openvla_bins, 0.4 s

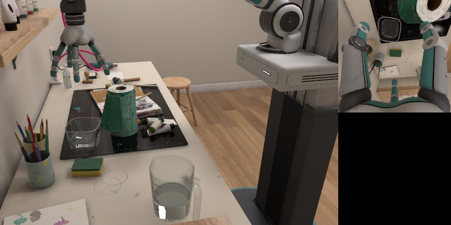R -294 -144 992, 0 90 43, 66 32 -68, 158, tips 0 -90 147, 85 -28 147, 53 73 147, -53 73 147, -85 -28 147. Camera 602, 0 -91 -42

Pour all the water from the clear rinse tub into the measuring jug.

126 130 127 128 126 126 255 128 128 128 128 128 128 128 128 128 128 128 128 128 128 128
